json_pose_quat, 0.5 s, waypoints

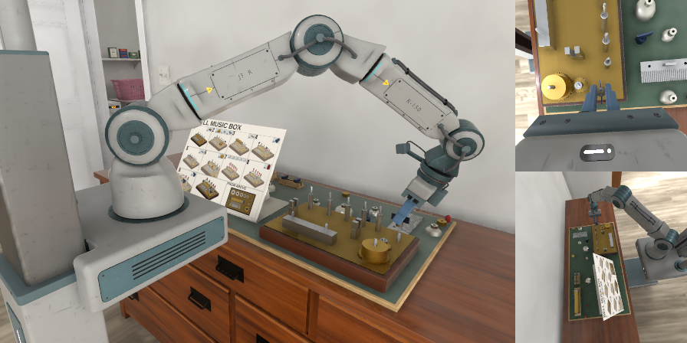R 486 -395 117, 1 41 -91, 100 -2 0, 15. Base. Camera -273 -589 462, 72 62 -31, 65 -76 0
{"arm": {"position": [0.486, -0.395, 0.117], "rotation": [0.145, -0.698, -0.684, -0.151], "gripper": 0.015}, "base": [0.000, 0.000, 0.000]}

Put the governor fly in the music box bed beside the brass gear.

{"arm": {"position": [0.484, -0.397, 0.104], "rotation": [0.144, -0.697, -0.686, -0.150], "gripper": 0.000}}
